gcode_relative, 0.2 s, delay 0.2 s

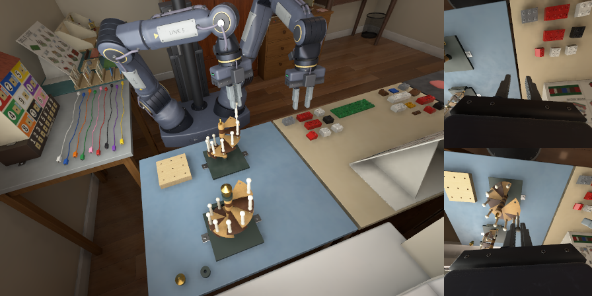R 411 55 990, 17 2 -99, -17 98 0, 9. L 425 289 922, 20 -4 -98, 20 98 0, 32. Base. Camera 919 -126 1363, -67 16 -72, 32 94 -9

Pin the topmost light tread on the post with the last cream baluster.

T1 G91 G1 X-1.3 Y-0.2 Z-9.0 A0.0 B0.0 C0.0 S0.4
